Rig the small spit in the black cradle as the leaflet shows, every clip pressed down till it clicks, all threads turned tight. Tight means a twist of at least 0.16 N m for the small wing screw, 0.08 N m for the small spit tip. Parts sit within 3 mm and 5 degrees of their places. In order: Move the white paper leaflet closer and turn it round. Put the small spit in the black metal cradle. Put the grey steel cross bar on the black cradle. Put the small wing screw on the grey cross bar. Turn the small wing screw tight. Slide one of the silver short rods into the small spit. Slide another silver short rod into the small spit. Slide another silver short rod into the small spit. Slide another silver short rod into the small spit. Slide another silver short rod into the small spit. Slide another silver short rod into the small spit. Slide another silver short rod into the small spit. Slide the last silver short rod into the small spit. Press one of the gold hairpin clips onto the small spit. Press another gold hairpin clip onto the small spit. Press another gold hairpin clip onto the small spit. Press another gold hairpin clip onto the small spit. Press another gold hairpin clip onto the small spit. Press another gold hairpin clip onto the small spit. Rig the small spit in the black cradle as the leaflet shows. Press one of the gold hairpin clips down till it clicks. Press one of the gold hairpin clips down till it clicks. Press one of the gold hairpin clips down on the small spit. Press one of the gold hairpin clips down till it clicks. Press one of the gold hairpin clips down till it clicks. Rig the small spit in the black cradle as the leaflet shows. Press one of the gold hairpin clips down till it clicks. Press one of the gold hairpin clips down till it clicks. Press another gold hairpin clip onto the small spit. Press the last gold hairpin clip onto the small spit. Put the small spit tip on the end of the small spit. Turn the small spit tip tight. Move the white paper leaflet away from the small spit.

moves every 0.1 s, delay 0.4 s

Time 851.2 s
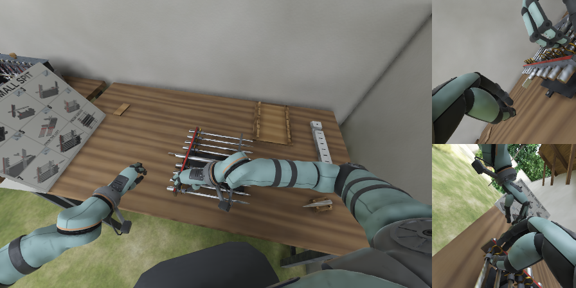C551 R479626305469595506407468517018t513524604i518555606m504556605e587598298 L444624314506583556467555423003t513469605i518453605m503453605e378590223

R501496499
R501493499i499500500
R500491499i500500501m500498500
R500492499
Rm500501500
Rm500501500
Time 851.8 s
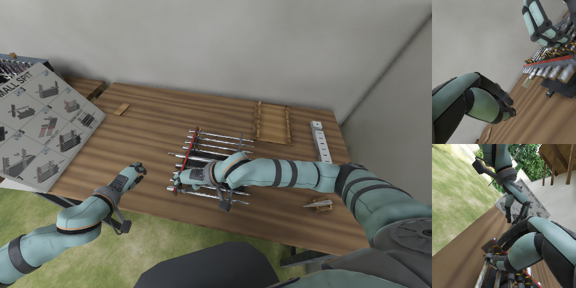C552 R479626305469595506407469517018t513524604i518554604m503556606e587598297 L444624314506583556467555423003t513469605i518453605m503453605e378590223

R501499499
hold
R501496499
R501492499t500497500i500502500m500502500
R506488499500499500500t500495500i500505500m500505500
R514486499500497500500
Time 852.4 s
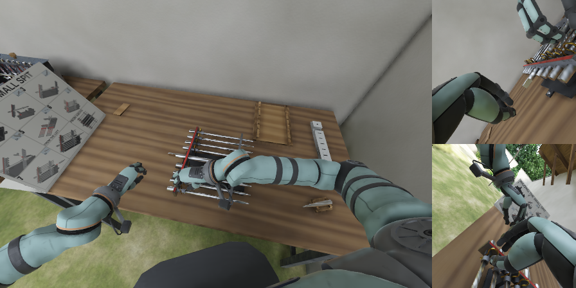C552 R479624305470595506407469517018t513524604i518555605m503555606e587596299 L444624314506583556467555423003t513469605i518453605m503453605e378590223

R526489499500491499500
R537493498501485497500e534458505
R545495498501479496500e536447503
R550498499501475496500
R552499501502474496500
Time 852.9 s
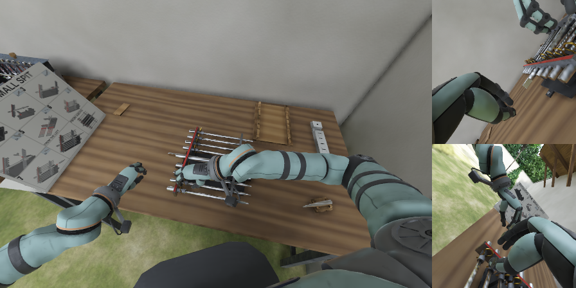C552 R483619304470595505406469513026t513520604i518559605m503559606e590592300 L444624314506583556467555423003t513469605i518453605m503453605e379590223

R552499500502473496500
R552498498502471496500
R551498498503470497500
R550500498503471497500
R549503498503473496500
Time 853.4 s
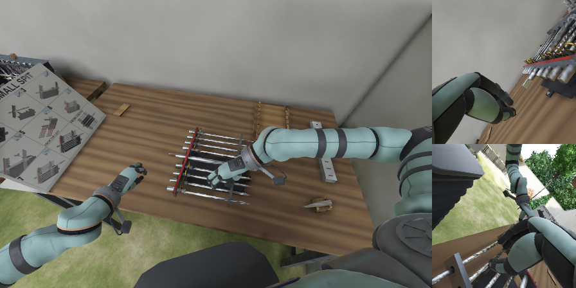C551 R509618304477597497407477471027t513519604i518559606m503560606e608567300 L444624314506583556467555423003t513469605i518453605m503453605e378590223

R542510498503477497500
R534518498502483498500
R525527498501489498500
R517533498501494498500
R512532499
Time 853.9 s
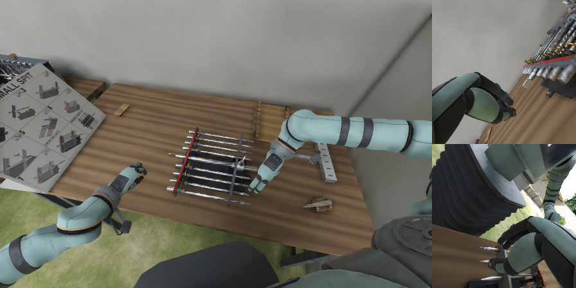C551 R537619304485599493433485427027t513519604i518559606m503560606e617558293 L444624314506583556467555423003t513469605i518453605m503453605e378590223

R510528499500499499500
R507520498
R504511498501499500500
R502504499
hold
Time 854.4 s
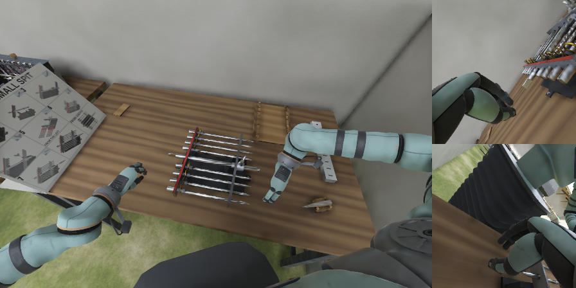C551 R548636304488599492444487418027t513519604i518560606m503560606e618564290 L444624314506583556467555423003t513469605i518453605m503453605e378590223

L500499499
hold
R500498499 L500498499
R500493499e500498498 L500493499e507507491
R500485500e500495495 L500484499501500500500e515510483
R500477499e500491493 L500477498e517504482
R500474498e500488493 L500474498e517499485
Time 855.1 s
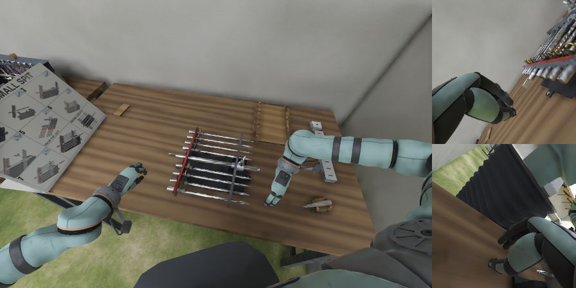C551 R550640303488599493445487418027t513519604i518560606m503560606e617567290 L444625314506583556467555423003t513469605i518453605m503453605e378590223

R500475498e499487494 L500475499e516497488
R500479499e499488495 L500479500e516496490
R499485500e497492495 L500486500e516496490
Re497497496 Le515500490
hold
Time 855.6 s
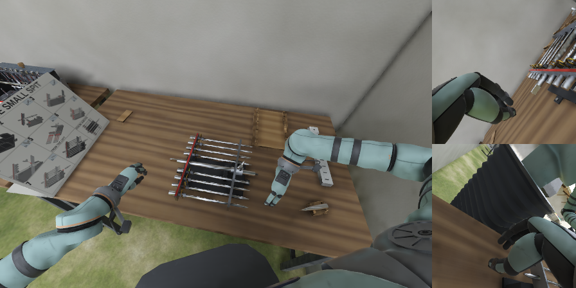C550 R549639306488599493445487417027t513519604i518560606m503560606e617570290 L443623317506582556467555423003t513469605i518453605m503453605e384600218

hold
hold
hold
R504499499500498500500 L504497501498500498500
R510501498501495500500 L509497504496501496500
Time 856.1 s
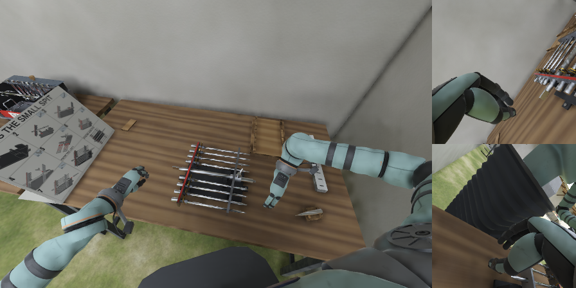C549 R548642309488599493445487418027t513519604i518560606m503560606e615576290 L442626320506582556467555423003t513469605i518453605m503453605e390607216

R519504498502492500500 L517499509492503493500
R528506498502488500500 L525499515489505490500
R535509498503483499500 L532499520486507487500
R541511497504480499500 L537499523483508485500
R544512497504480500500 L538499524482508484500
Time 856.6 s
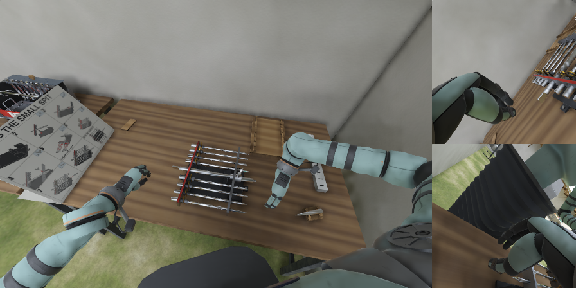C549 R550642309488599493448487415027t513519604i518560606m503560606e616575290 L444626321509584554469554422003t513469605i518453605m503453605e390607219

R544511497504480500500 L539499524482508484500
R544511496504479499500 L539500523482508484500
R542511496504479499500 L538500523483508484500
R537509497503482499500 L534500521485506485500e524486538
R530507498503486499500 L527499517487505488500e526494528
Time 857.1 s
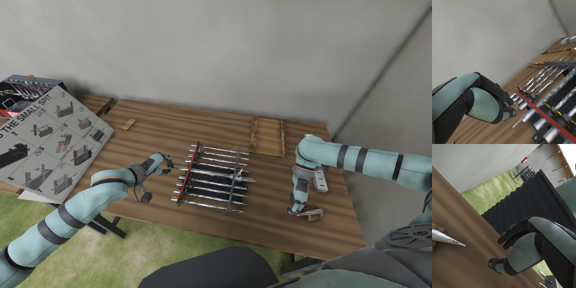C549 R570649308490599495477493403027t513519604i518560606m503560606e619573286 L463627331536589526470538413003t513469605i518453605m503453605e392602244

R521505498502490499500 L519499511491504492500e521498519
R512502498501494500500 L511499506495502495500e514500511
R505499498501497500500 L504498502e507500505
L500498500500500499500
hold
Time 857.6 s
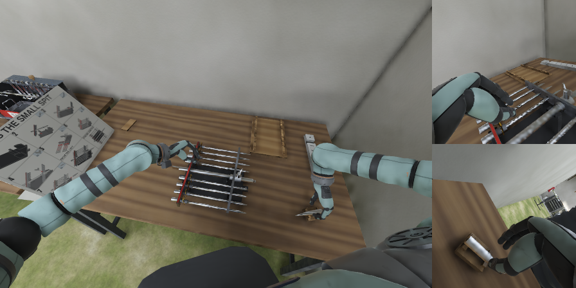C549 R592655307491600498512499401027t513519604i518560606m503560606e622571281 L484628343561579493465519408003t513469605i518453605m503453605e403594267

hold
hold
hold
R498499499 L499498498
L498498498
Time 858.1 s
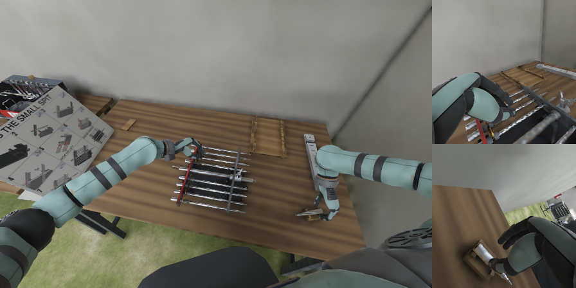C549 R595656307491600498518500402027t513519604i518560606m503560606e623571280 L487628345565575488464516408003t513469605i518453605m503453605e407594269

hold
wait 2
R499500499
R498502499500501500500
R496506500
R496510500500501500500
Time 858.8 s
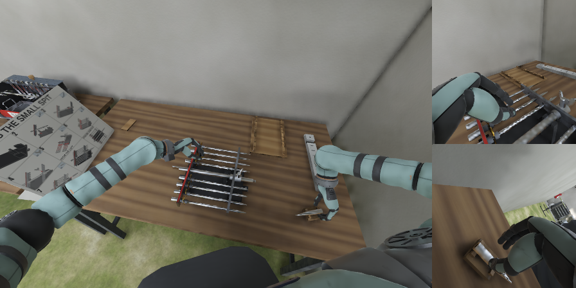C549 R595656307491600498518500402027t513519604i518560606m503560606e623571280 L487628345565575488465516408003t513469605i518453605m503453605e406594269

R497511500
R497510499
R498507499
R499504499
hold
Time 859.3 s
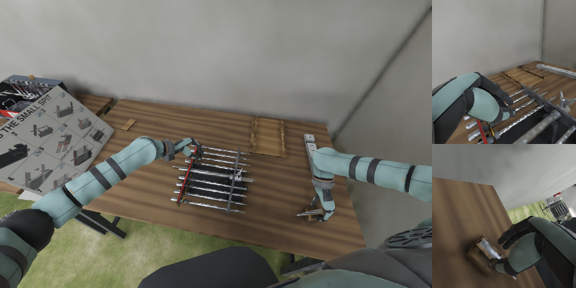C549 R594660307491600498516500401027t513519604i518560606m503560606e621574281 L487628345565575488464516408003t513469605i518453605m503453605e406594269

hold
Rt500503500i500497500m500496500
Rt500506500i500494500m500494500
hold
Rt500505500i500494500m500494500
Rt500504500i500494500m500494500
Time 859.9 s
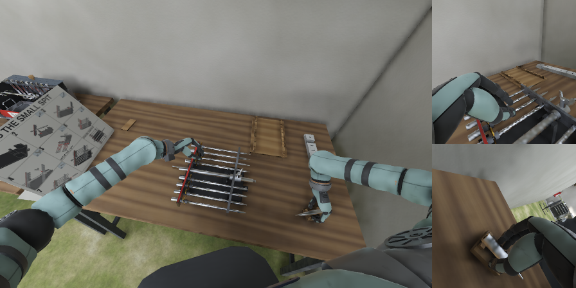C549 R593664308491600498516500401027t513519604i518559605m503560606e620578281 L487628345565575488464516408003t513469605i518453605m503453605e406594269

Rt500504500i500494500m500494500
Rt499500500i500493499m500499499
Rt500506498i500496498m500497498
Rt502517494i499490496m500494497
Rt503526489i499486493m500491496
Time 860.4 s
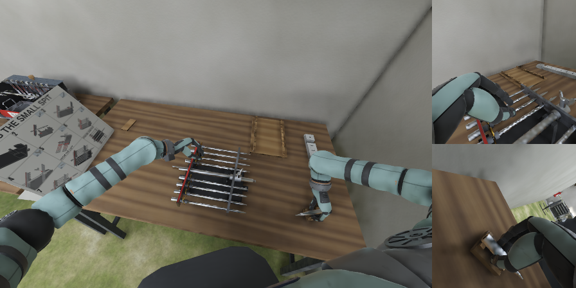C549 R593664308491600498516500401014t513526605i518553606m503552606e620577281 L487628345565575488464516408003t513469605i518453605m503453605e406594269

Rt503527488i499484493
Rt503526489i499483493m501491496
hold
hold
hold
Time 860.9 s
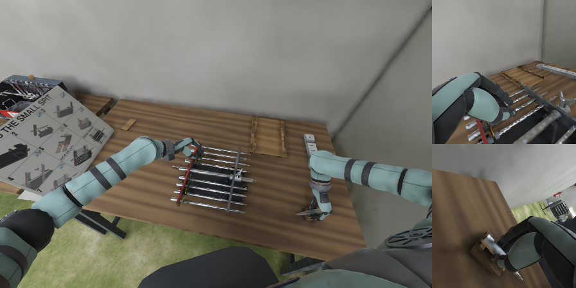C549 R593664308491600498516500401010t513527604i517550605m503550605e620577281 L487628345565575488464516408003t513469605i518453605m503453605e406594269

hold
R499496499 L506504505499501501500
R499492499 L513510511499502503500
R499485500 L515512514498502504500
R496479501500498499500 L514511513498501503500
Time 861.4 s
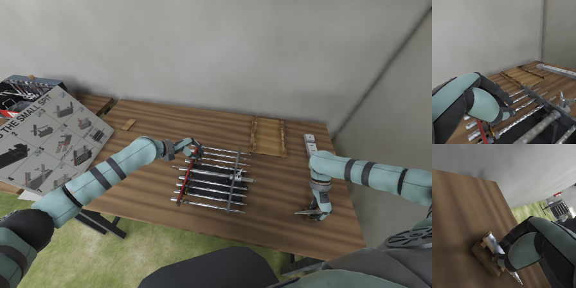C549 R593664308491600498516500401009t513528604i514550605m503549605e620577281 L487628344565575488464516408003t513469605i518453605m503453605e406594269

R491473503500494499500 L508506507
R486469506499490499500t501525489i502482492 L501500501500500501500
R482472508499484498500
R481479508499479497500
R483488508499475496500
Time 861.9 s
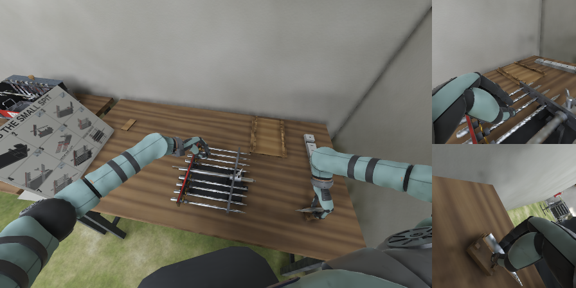C549 R593658308492600498518500402009t513528604i514550605m503549605e621574281 L493633350561577484461512409003t513469605i518453605m503453605e417593275

R486495507499473496500
R488498505499472496500
R489499504499472496500
R489499503499472496500
R489498503499472496500
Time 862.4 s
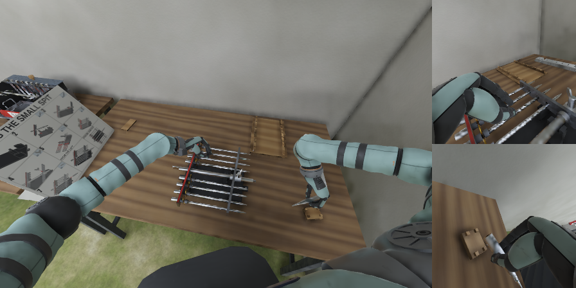C549 R585646313498600495550497413009t513528604i513550605m503549605e617570290 L493634351560578484461511409003t513469605i518453605m503453605e418593276

R490498503500472496500t500525489i503481492m500493497
R490498503501472496500e489499512
R490498503501472495500e487493516
R491498503501472495500i499484493m501491496e488494514
R491498503501472495500e488496512
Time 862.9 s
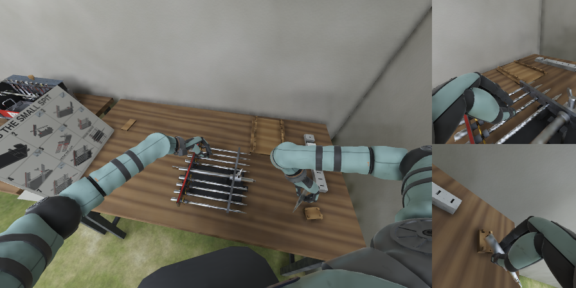C549 R579646315508600495587490452009t513528604i513550605m503549605e610574297 L493634351560578484461511409003t513469605i518453605m503453605e418593276

R490499502501472494500e489497511
R490498502501473494500e489498510
R490498502502473494500e490498509
R491499502502472494500t505525489i501484493m500490495e494502504
R491498502503472494500 L500498499
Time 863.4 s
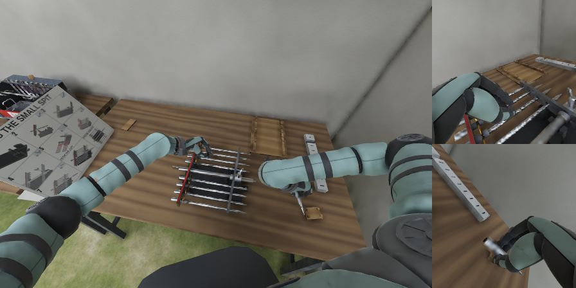C549 R574646318518598504598482504009t509528604i517549605m503551606e604572303 L493634351560578484461511409003t513469605i518453605m503453605e418593276

R491499502503473493500
R490499502503473493500t506525489i499485493
R490499502504473493500
R489498503505473493500i497486494
R486498505505474493500
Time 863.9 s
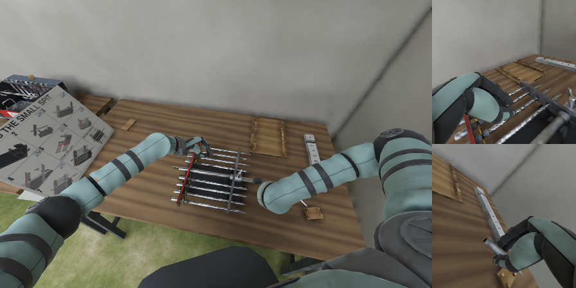C549 R569646321524595520579469553009t509528604i518549605m503551606e601572306 L494634351560578484461511409003t513469605i518453605m503453605e418593276

R484499507505477493500
R480501508504482495500
R478502508502487496500t505525489i500484493
R479504507501493498500
R482506504501497500500
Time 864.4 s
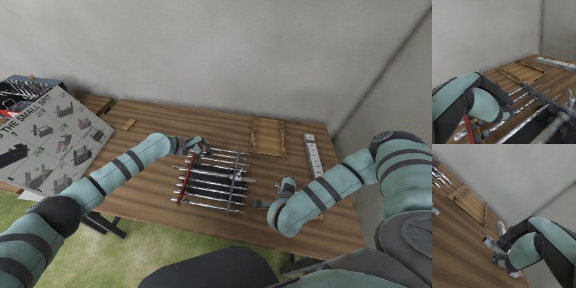C549 R563646324522589539538455581010t511528604i518549605m503551605e599573307 L494634351560578484461511409003t513469605i518453605m503453605e418593276

R488504502
R493502500
R497500499500500500500
hold
hold
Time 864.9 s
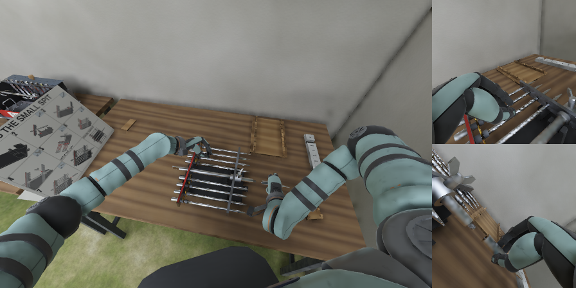C549 R552649328518586547517450585010t512528604i517550605m503550605e590575312 L494634351560578484461511409003t513469605i518453605m503453605e418593276

R498498500
R497498501500499500500
R495498501
R494497501t505526489m501492497
R494497501
R494498501
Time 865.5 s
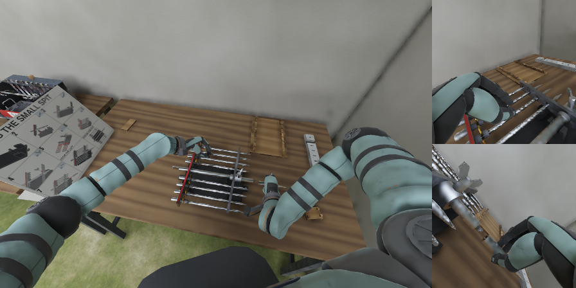C549 R550650329518586547516450585010t512528604i517550605m503550605e588576313 L494634351560578484461511409003t513469605i518453605m503453605e418593276

R495498500500499500500
R497498499
hold
hold
R498498499
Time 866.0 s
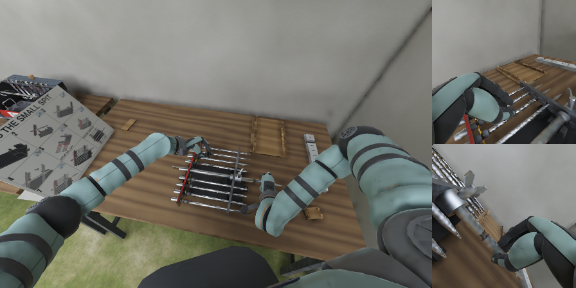C549 R548650330518586547516450585010t512528604i517550605m503550606e586576314 L494634351560578484461511409003t513469605i518453605m503453605e418593276

R497498499499500500500
R497498500494500501500
R497498502487500502500e488472514
R496498502480500504500e469447525
R496499503475500505500e442427529
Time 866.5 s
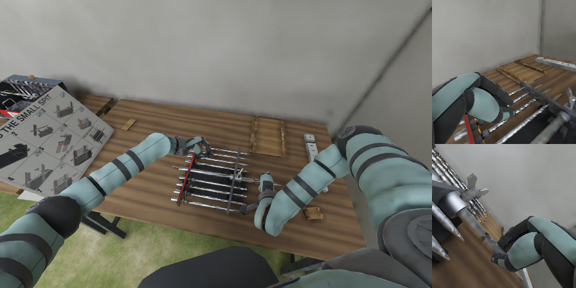C549 R547650330517586547515450585010t512528604i517550605m503550606e586576314 L494634351560578484461511409003t513469605i518453605m503453605e418593276

R498498503477501504500t506524489i500482492m500490496e438433519
R498497502487501502500e463464506
hold
Ri494484493
hold
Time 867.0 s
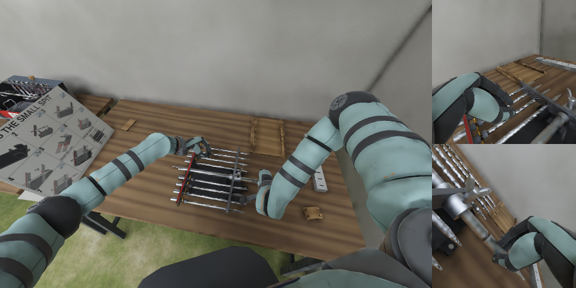C549 R545650331511597521517477596009t511529604i517551606m503551606e571554324 L493634351560578484461511409003t513469605i518453605m503453605e417593276

hold
hold
Rt508525489i500482493m502491496
R500498499
R501498499
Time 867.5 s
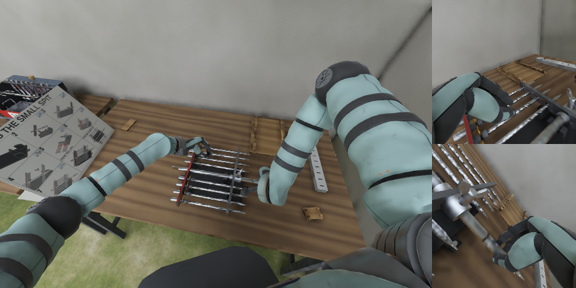C549 R546650331510599510518489598010t511528604i518550605m502550606e562545325 L494634351560578484461511409003t513469605i518453605m503453605e418593276

R502498498
R503499498
R504499497
R504499497e505503499
R504499497
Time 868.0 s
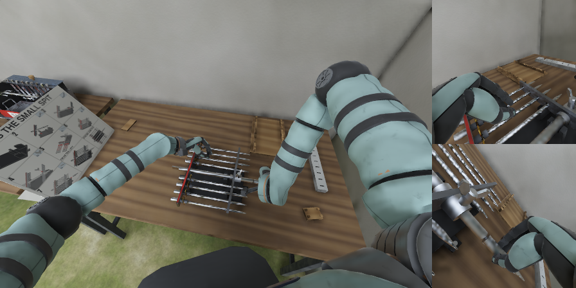C549 R546650331510599510518489598010t511528604i516550606m503550606e563545325 L494634351560578484461511409003t513469605i518453605m503453605e418593276

hold
hold
hold
R501499498
R500499499t502519493i501486495m500493497
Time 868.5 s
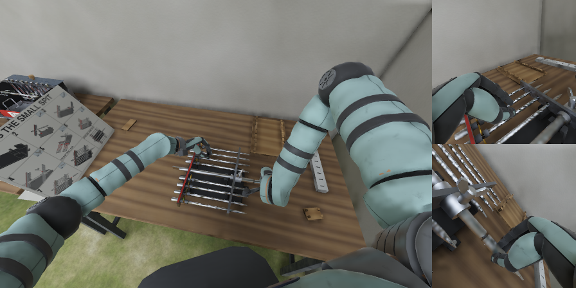C549 R547650330510599510517488598009t514528604i516550606m504550606e565545324 L494634351561578484461511409003t513469605i518453605m503453605e419593276

R500499499t501507498i501495498m500497499
Rt501500500i500501500m500501500
Rt501499500i499501500m500501500
Rt501498500i499502500m500502500
Rt500498500i499502500m500502500
Rt500495499i499506499m500506499
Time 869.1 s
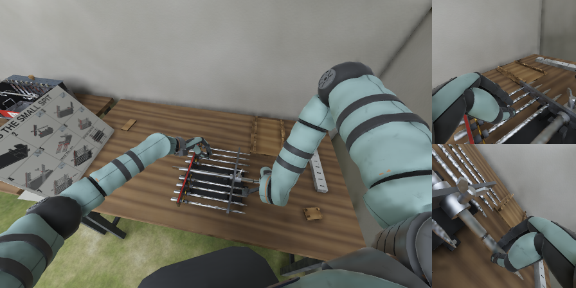C549 R547650331510599510517488598010t513527604i517550606m504551606e565545325 L494634351560578484461511409003t513469605i518453605m503453605e419593276

Rt499492500i501509499m500509499
Rt499494500m500507499
Ri502504500
R499498499m500501500
R499495499502500499500
